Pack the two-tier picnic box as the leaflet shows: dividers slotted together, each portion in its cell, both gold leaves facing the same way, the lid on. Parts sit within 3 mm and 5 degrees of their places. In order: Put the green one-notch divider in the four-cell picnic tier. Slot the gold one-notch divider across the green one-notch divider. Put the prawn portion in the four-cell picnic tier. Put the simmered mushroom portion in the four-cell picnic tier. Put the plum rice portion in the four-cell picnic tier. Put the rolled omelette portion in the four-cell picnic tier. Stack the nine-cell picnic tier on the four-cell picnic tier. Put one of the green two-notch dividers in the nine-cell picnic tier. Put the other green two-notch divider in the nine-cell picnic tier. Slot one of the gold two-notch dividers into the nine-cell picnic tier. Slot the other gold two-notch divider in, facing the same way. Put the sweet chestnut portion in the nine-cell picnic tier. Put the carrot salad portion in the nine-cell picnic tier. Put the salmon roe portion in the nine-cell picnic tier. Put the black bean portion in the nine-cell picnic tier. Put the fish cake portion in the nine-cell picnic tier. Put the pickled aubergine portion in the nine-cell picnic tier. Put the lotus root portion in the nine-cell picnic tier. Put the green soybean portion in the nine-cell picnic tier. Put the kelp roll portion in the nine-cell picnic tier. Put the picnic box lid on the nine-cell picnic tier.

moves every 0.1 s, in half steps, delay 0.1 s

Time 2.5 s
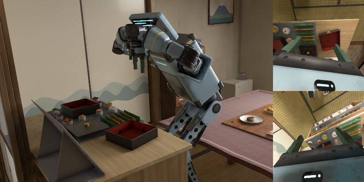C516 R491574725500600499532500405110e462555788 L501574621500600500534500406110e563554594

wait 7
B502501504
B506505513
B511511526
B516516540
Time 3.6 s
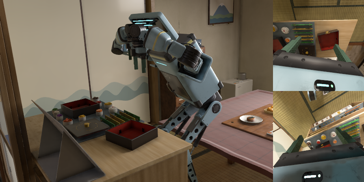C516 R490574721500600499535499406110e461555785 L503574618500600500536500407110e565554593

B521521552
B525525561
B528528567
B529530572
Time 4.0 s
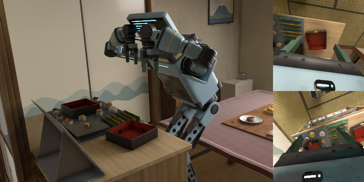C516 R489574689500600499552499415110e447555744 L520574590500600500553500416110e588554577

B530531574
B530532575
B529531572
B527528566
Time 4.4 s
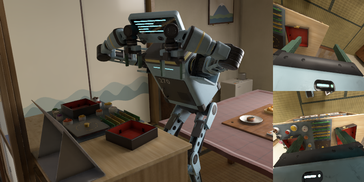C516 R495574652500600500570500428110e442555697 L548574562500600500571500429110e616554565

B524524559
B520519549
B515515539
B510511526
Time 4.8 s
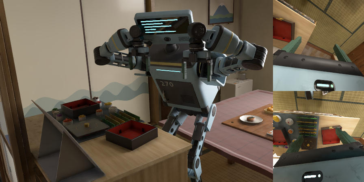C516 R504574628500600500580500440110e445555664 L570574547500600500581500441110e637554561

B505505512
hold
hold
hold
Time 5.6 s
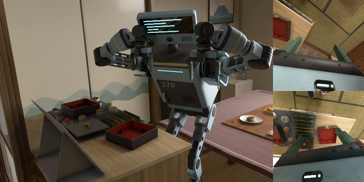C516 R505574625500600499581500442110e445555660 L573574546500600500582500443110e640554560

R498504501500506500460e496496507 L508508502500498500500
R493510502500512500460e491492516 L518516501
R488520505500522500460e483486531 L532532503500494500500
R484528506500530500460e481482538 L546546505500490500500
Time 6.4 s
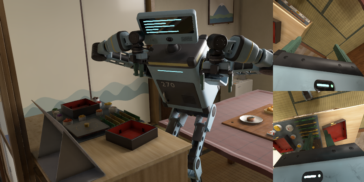C516 R500582627500600499558500418030e440549671 L589590548500600500588500452110e655563565

R478534506500538500500e483512524 L573568508500486500500
R479532507500536500500e486512521 L569566507500486500500
R479532507500536500500e486512521 L562560507500488500500
R479534509500538500500 L556552507500490500500
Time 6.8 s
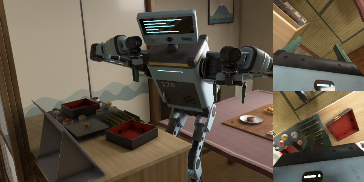C516 R495591629500600499529500404026e436552678 L606606550500600500592500462110e673574578

R477534508500538500500 L538536504500494500500
R478534506500538500500 L522522502501496498500
R478532506500538500500 L510510501
R479532507500538500500
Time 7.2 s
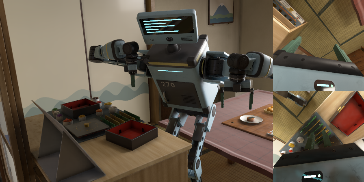C516 R490598630500600499501499400026e433555682 L612611551500600500594500465110e678577584

R479534509500538500500
R479534507500536500500e492510521
R479532507500536500500e492510521
R479532507500538500500e489512524
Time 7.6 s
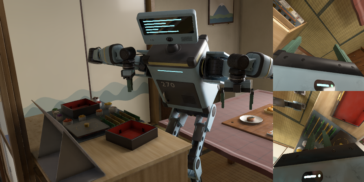C516 R485605632500600500473500404026e431558687 L612611551500600500594500465110e678577584

R479534509500538500500
R479534509500538500500
R479532507500538500500
R479532507502536501500
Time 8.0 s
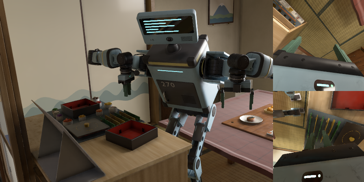C516 R480613633500600500446500416026e429562692 L612611551500600500594500465110e678577584

R479532507499536502500
R479534509500538500500
R479532507500536500500
R479528507500534500500
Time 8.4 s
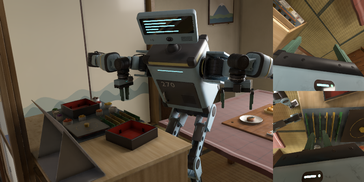C516 R476620635500600500425500434026e428566696 L612611551500600500594500465110e678577584

R486522505500526500500
R491514504500516500500
hold
R500502500
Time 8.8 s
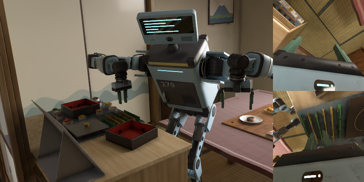C516 R473623636500600500417500445026e427568698 L612611551500600500594500465110e678577584

hold
hold
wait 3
R496510505
R492524512
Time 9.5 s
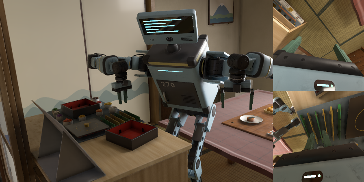C516 R473624636500600500417500444026e427568698 L612611551500600500594500465110e678577584

R485544523
R479562532
R475572537
R476574535499498502500
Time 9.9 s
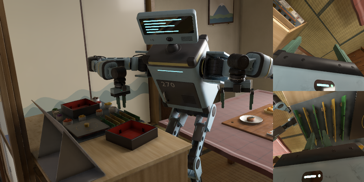C516 R469636642500600500417500444026e426575706 L612611551500600500594500465110e678577584

R485564523
R495552509500500500500
R499538502
R500524500
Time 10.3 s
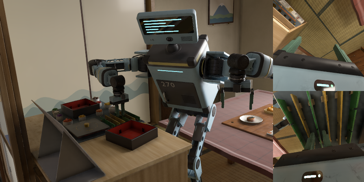C516 R467648645500600500417500444026e426581709 L612611551500600500594500465110e678577584

R500510500
hold
R500500500
R500500500500500500474
hold
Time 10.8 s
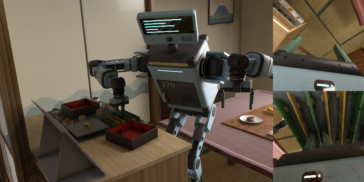C516 R467650645500600500417500444025e426581709 L612611551500600500594500465110e678577584

hold
hold
hold
hold
R500488500e501490498
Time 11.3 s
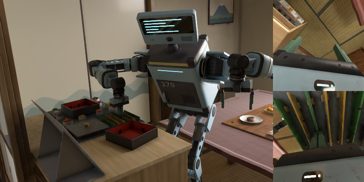C516 R467650645500600500417500444003e426581709 L612611551500600500594500465110e678577584

R500472500e499482502
R500448500e501476504
R500430494e499468502
R506426471
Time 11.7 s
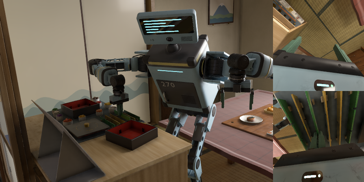C516 R467641645500600500417500444003e426576710 L612611551500600500594500465110e678577584

R513438445
R518466420
R522494404
R526504399500502500500
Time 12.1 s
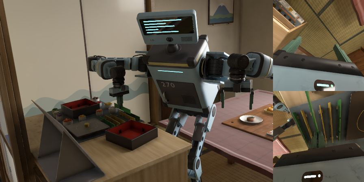C516 R470631632500600500417500444003e428572693 L612611551500600500594500465110e678577583

R526506399e527494402
R524506399
R524506399
R524506399
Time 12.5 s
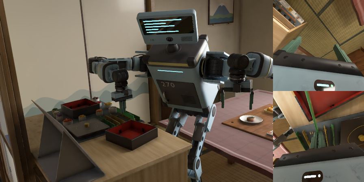C516 R476632610500600501417501444003e435572672 L612611551501600500594500465110e678577584

R523506401498502501500
R522506406
R519504418
R514504442
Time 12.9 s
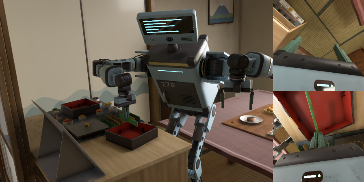C516 R481633589500600501416500445003e445573655 L612611551501600500594500465110e678577584

R508504465
R502502484
R499500496
hold
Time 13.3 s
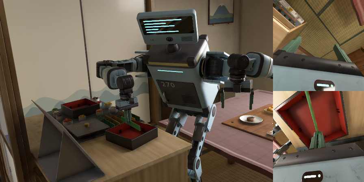C516 R483633582500600500416500445003e448574651 L612611551500600500594500465110e678577584

hold
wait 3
R503508497
R504516493500498500500
R504518495
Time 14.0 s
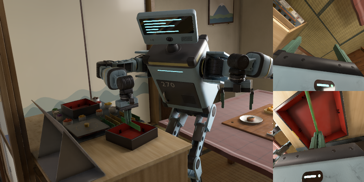C516 R483635582499600500417500445003e449575651 L612611551500600500594500465110e678577584

R501514496
R501516498500496500500
R501520498500492500500
R499522498500482500500
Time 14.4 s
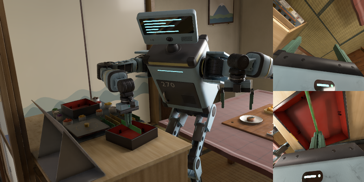C516 R483639581499600500419500442003e449577650 L612611551500600500594500465110e678577584

R497522497501472498500
R497520497501474498500
R496520499498482499500
R498522499498490499500
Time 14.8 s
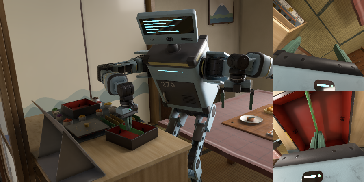C516 R483643580500600500429500430003e449579650 L612611551500600500594500465110e678577584

R498526501500496500500
R498526499
R500524500
R500520500
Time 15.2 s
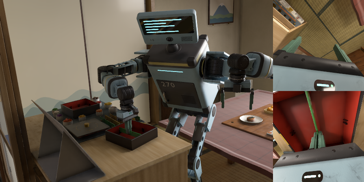C516 R482649580500600500431500428003e450583650 L612611551500600500594500465110e678577584

R500516500
hold
hold
R500500500
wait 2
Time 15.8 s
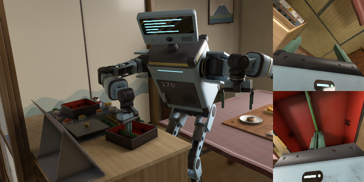C516 R482650580500600500431500428003e450583650 L612611551500600500594500465110e678577584

hold
R500500500500500500515
R500500500500500500511
hold
hold
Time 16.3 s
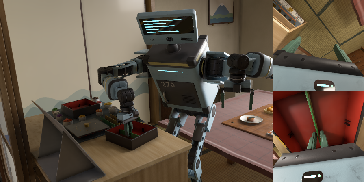C516 R482650580500600500431500428014e450583650 L612611551500600500594500465110e678577584

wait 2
R500490500
R500476500
R500450500
R498426501
R492414512500502500500
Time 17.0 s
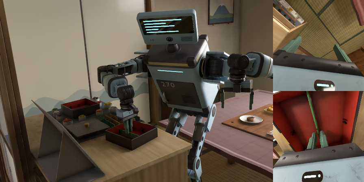C516 R482642581500600500431500428014e449578650 L612611551500600500594500465110e678577584

R486414529500504500512
R470440556500508500500
R458468578500510500500
R450486590502512501500
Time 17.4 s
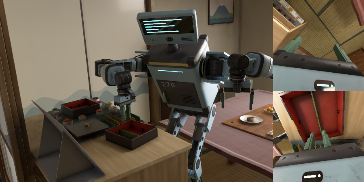C516 R478627589500600499428499431026e441571661 L612611551500600500594500465110e678577584

R450490592502514501500e448490591
R449494594502514499500e452492597
R452494592502512499500e461496595 Le501498502
R456494583500512500500
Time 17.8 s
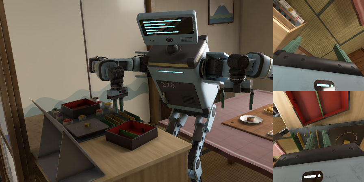C516 R468625607500600499422500437026e433570676 L612611551500600500594500465110e678578583

R461494574500510500500
R472498555502506499500 L500502500500500500500
R483498531502504501500 L500500500
R492500514
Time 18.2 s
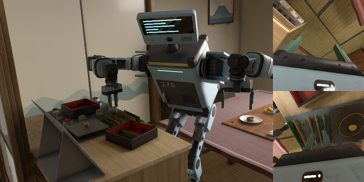C516 R460624623500600499418500443026e428571693 L612611551500600500594500465110e678577584

hold
hold
hold
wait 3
R496510505
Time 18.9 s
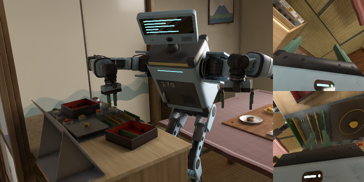C516 R459624624500600500418500443026e427571695 L612611551500600500594500465110e678577584

R492522512
R485542525
R480560536
R476570541
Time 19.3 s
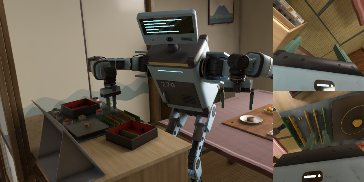C516 R457630628500600500418500443026e427573698 L612611551500600500594500465110e678577584

R477570539e495524546
R486566527e499518527
R495554511
R499538502
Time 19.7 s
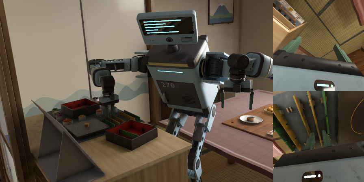C516 R453646635500600500418500443026e426580707 L612611551500600500594500465110e678577584

R500524500
R500510500
hold
hold
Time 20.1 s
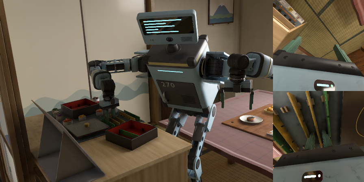C516 R453649635500600500418500443026e426581707 L612611551500600500594500465110e678577584

R500500500500500500474
hold
hold
hold
hold
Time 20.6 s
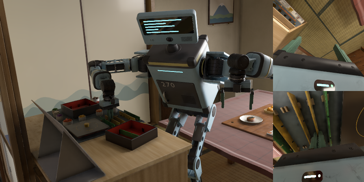C516 R453649635500600500418500443003e426581707 L612611551500600500594500465110e678577584

hold
R500488500
R500470500
R501442498
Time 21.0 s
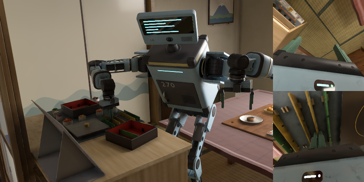C516 R453648635500600500418500443003e426581707 L612611551500600500594500465110e678577584

R502424494
R509432484501490498500
R515450469501478498500
R520472458500470500500
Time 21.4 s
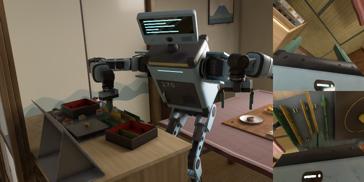C516 R454633633500600500421500439003e426576706 L612611551500600500594500465110e678577584

R521490454500464500500e507486444
R522500450500462500500
R525502449500462500500
R526506449500462500500
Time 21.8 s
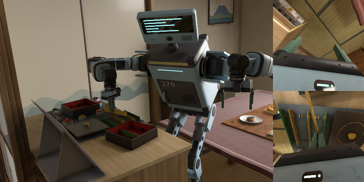C516 R459631621500600500442500418003e428574692 L612611551500600500594500465110e678576584

R525504449498462499500
R525504449498462499500
R525502449498462499500
R525502449500464500500
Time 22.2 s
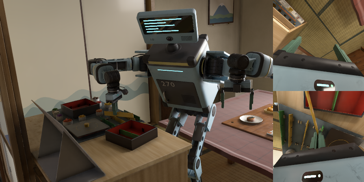C516 R465632610500600500468500405003e431574680 L612611551500600500594500465110e678577584

R525504449500464500500
R525504449500462500500
R525504449498462499500
R525504449498462499500
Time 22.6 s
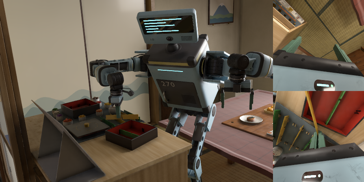C516 R470633598500600500496500400003e436575668 L612611551500600500594500465110e678577584

R525504449500462500500e527498454
R525502449500462500500e532494451
R525502449500462500500
R525500447498462499500
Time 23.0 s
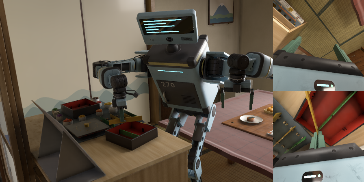C516 R475633587500600500525500403003e443575657 L612611551500600500594500465110e678577584

R525506449498464499500
R522502450498466499500
R520504456500468500500
R515502469500476500500
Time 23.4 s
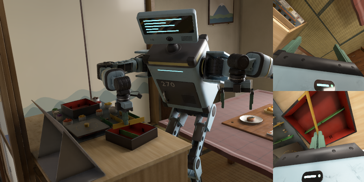C516 R481634577500600500549500413003e451576648 L612611551500600500594500465110e678577584

R510500480498484499500
R505500491
hold
hold
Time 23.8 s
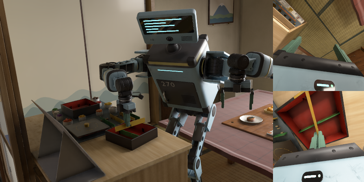C516 R482634574500600500555499417003e453577646 L612611551500600500594500465110e678577584

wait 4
R499506502
R501512502
R501516502
R500516500500498500500
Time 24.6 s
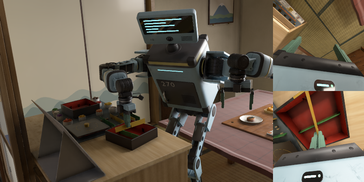C516 R482636574500600500555499417003e453578647 L612611551500600500594500465110e678577584

R500516500500492500500
R502518499500486500500
R503520497500478500500
R503520497500472500500
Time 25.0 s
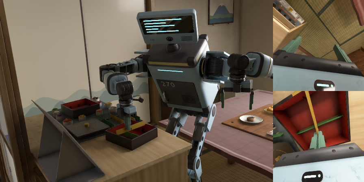C516 R482640574500600500564500423003e453580646 L612611551500600500594500465110e678577584

R503520497500478500500
R501520498500486500500
R501522498
R500524500
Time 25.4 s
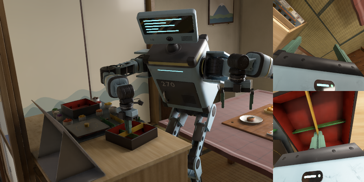C516 R483645574500600500573500431003e454582645 L612611551500600500594500465110e678577584

R500524500
R498522499
R500518500
R500514500
